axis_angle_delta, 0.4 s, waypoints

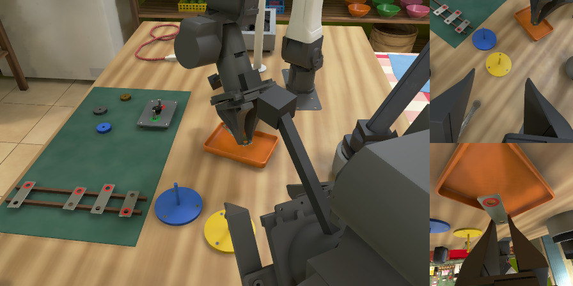R 212 -48 44, -29 47 -84, -85 -52 0, 19. L 204 207 160, 31 -67 -67, -92 -38 -5, 75. Camera 242 462 451, 4 -77 -64, -100 -2 -3

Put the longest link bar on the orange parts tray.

right position: -0.6 -1.0 -2.3; rotation: 0.75 0.28 0.60 6.7; gripper: 0.9
